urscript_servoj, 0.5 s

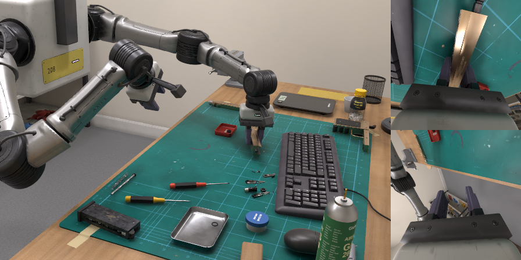R joints 51 41 -31 116 98 -90 63, 463 -151 186, 0 70 -71, 1 -71 -70, 40. L joints 84 8 -92 46 88 -83 -32, 684 76 24, 0 -1 -100, -94 -33 1, 22. Torso joints 330. Base. Camera 919 -1139 554, -30 87 -38, 94 34 5
servoj([0.8946, 0.7087, -0.5367, 2.0268, 1.7019, -1.5662, 1.0918]) # right
rq_move(146) # right
servoj([1.4628, 0.1398, -1.6087, 0.8083, 1.5404, -1.4534, -0.5588]) # left
rq_move(196) # left
set_torso([0.330])
set_base([0.000, 0.000, 0.0000])

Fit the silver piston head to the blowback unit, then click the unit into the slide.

servoj([1.4516, 0.1363, -1.6142, 0.8064, 1.5265, -1.4429, -0.5541]) # left
rq_move(230) # left
